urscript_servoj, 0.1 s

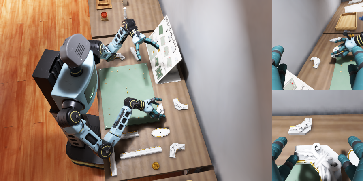R joints 36 19 -64 111 -5 -72 145, 523 35 113, 80 25 -54, 30 -95 0, 103, tips 19 -60 131, 19 60 131, -19 46 131, -19 -45 131. L joints 3 30 46 138 -86 90 -124, 400 283 349, 69 -66 -30, -72 -65 -24, 112, tips 19 66 131, 19 -66 131, -19 -66 131, -19 66 131. Torso joints 685. Base. Camera 488 -693 1486, -9 52 -85, 98 18 1
servoj([0.6250, 0.3247, -1.1228, 1.9362, -0.0802, -1.2592, 2.5336]) # right
rq_move(19) # right
set_thumb([0.019, -0.060, 0.131]) # right
set_index([0.019, 0.060, 0.131]) # right
set_middle([-0.019, 0.046, 0.131]) # right
set_ring([-0.019, -0.045, 0.131]) # right
servoj([0.0531, 0.5268, 0.7973, 2.4022, -1.4958, 1.5754, -2.1619]) # left
rq_move(0) # left
set_thumb([0.019, 0.066, 0.131]) # left
set_index([0.019, -0.066, 0.131]) # left
set_middle([-0.019, -0.066, 0.131]) # left
set_ring([-0.019, 0.066, 0.131]) # left
set_torso([0.685])
set_base([0.000, 0.000, 0.0000])

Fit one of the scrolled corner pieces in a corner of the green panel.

servoj([0.5598, 0.3288, -1.1805, 2.0377, -0.1569, -1.3210, 2.5659]) # right
rq_move(20) # right
set_thumb([0.019, -0.059, 0.131]) # right
set_middle([-0.019, 0.031, 0.130]) # right
set_ring([-0.019, -0.031, 0.130]) # right
servoj([0.0514, 0.5253, 0.7966, 2.4030, -1.4979, 1.5747, -2.1632]) # left
